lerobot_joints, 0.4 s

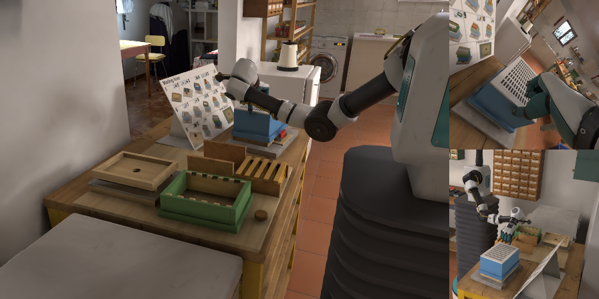R joints 36 23 69 -33 -99 68, 484 -547 173, -12 -23 -97, 1 -97 23, 2, tips 28 24 125, 21 44 70, 5 38 67, -9 35 63, -22 37 54. Torso joints 434. Base. Camera 171 672 572, 31 -85 -42, -94 -34 1
{"j1.pos": 36.1, "j2.pos": 22.6, "j3.pos": 69.0, "j4.pos": -32.9, "j5.pos": -98.8, "j6.pos": 67.7, "grip.pos": 3, "thumb_x.pos": 28.3, "thumb_y.pos": 23.8, "thumb_z.pos": 124.9, "index_x.pos": 21.0, "index_y.pos": 44.3, "index_z.pos": 70.3, "middle_x.pos": 5.4, "middle_y.pos": 38.2, "middle_z.pos": 66.7, "ring_x.pos": -9.1, "ring_y.pos": 34.9, "ring_z.pos": 63.0, "little_x.pos": -21.6, "little_y.pos": 37.0, "little_z.pos": 54.2, "t1.pos": 433.9, "forward.pos": 0.0, "left.pos": 0.0, "turn_left.pos": 0.0}

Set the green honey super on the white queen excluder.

{"j1.pos": 37.2, "j2.pos": 21.7, "j3.pos": 70.9, "j4.pos": -34.2, "j5.pos": -101.2, "j6.pos": 66.0, "grip.pos": 0, "thumb_x.pos": 23.4, "thumb_y.pos": 25.7, "thumb_z.pos": 122.9, "index_x.pos": 21.0, "index_y.pos": 44.4, "index_z.pos": 70.3, "middle_x.pos": 6.0, "middle_y.pos": 38.2, "middle_z.pos": 67.0, "ring_x.pos": -9.1, "ring_y.pos": 34.9, "ring_z.pos": 63.1, "little_x.pos": -21.5, "little_y.pos": 37.0, "little_z.pos": 54.2, "t1.pos": 433.9, "forward.pos": 0.0, "left.pos": -0.2, "turn_left.pos": 0.0}
